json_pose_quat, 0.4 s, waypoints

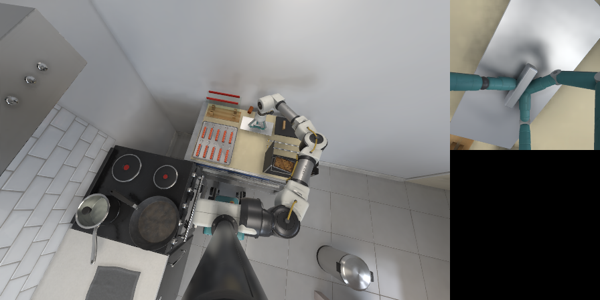R 651 -150 18, -1 0 -100, -100 8 1, 6, tips 0 -18 166, 4 2 167, -5 2 167. Camera 47 1 1043, 35 6 -93, 14 -99 0
{"arm": {"position": [0.651, -0.150, 0.018], "rotation": [0.003, 0.678, -0.735, -0.001], "gripper": 0.006, "thumb": [0.000, -0.018, 0.166], "index": [0.004, 0.002, 0.167], "middle": [-0.005, 0.002, 0.167]}}

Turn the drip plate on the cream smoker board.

{"arm": {"position": [0.651, -0.150, -0.004], "rotation": [0.000, 0.678, -0.735, 0.000], "gripper": 0.008, "thumb": [0.000, -0.019, 0.166], "index": [0.005, 0.004, 0.168], "middle": [-0.006, 0.003, 0.167]}}
